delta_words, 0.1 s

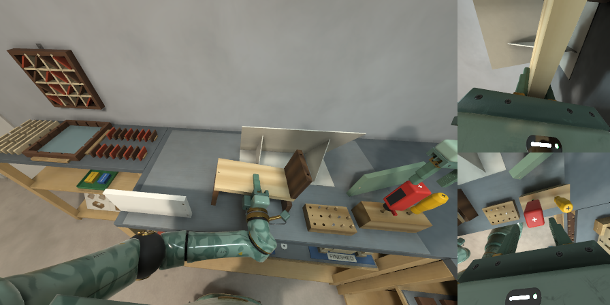R 527 358 246, -1 100 0, 99 1 -10, 60. L 95 498 346, 5 0 100, -17 99 1, 18. Base. Head 5 46. Camera 626, 0 72 70, 100 0 0

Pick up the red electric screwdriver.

R near 1 L right 7 down 5 near 8 tipaway 0 close 18 B500500500
